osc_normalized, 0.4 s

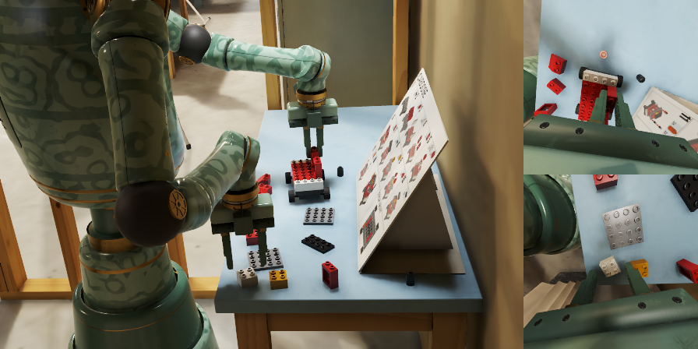R 188 -227 788, 0 0 -100, 96 -29 0, 50. L 484 78 822, 0 0 -100, 94 -35 0, 15. Base. Camera -141 -1210 1440, 32 85 -42, 92 -39 -8

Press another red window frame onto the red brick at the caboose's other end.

[0.000, 0.000, 0.000, 0.000, 0.000, 0.000, 0.09, -0.001, -0.008, 0.012, 0.000, 0.000, 0.000, 1.00, 0.000, 0.000, 0.000]
